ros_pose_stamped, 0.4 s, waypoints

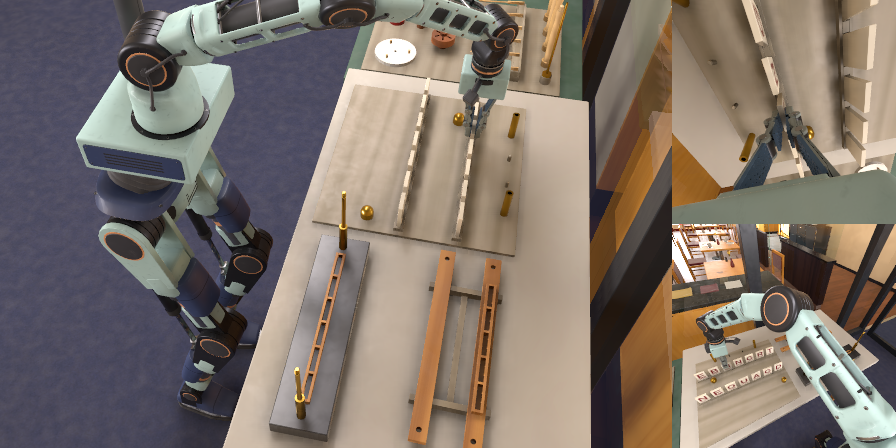R 613 258 69, 0 9 -100, -100 0 0, 7. Base. Camera 565 -934 1145, -14 62 -77, 98 22 0
pose: {position: {x: 0.6134, y: 0.2580, z: 0.0685}, orientation: {x: -0.705, y: 0.708, z: 0.032, w: 0.031}}
gripper: {position: 0.0075}
base: {forward: 0.0000, left: 0.0000, turn_left: 0.000}

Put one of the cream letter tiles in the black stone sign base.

pose: {position: {x: 0.6134, y: 0.2580, z: 0.0725}, orientation: {x: -0.704, y: 0.709, z: 0.031, w: 0.029}}
gripper: {position: 0.0003}
